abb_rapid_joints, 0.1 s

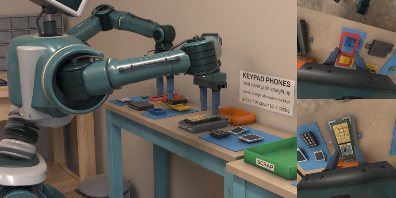R joints 102 28 -97 87 -79 90 -130, 498 -108 58, -1 0 -100, -15 99 0, 47. L joints 116 27 -109 102 112 -79 78, 431 83 75, 0 0 -100, -16 99 0, 49. Torso joints 284. Base. Camera -262 -1448 440, 37 90 -22, 92 -38 -2
T_ROB_R: MoveAbsJ [101.9,27.6,-96.8,87.4,-79.1,89.6,-129.7], vmax, fine, tool0;
T_ROB_R: g_MoveTo 47.3;
T_ROB_L: MoveAbsJ [116.3,27.3,-108.8,102.4,111.5,-79.5,78.3], vmax, fine, tool0;
T_ROB_L: g_MoveTo 48.8;
Set_torso [283.9];
Set_base [0.0,0.0,0.0];

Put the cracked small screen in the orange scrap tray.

T_ROB_R: MoveAbsJ [101.3,27.6,-97.1,87.4,-79.7,88.9,-129.8], vmax, fine, tool0;
T_ROB_L: g_MoveTo 41.3;
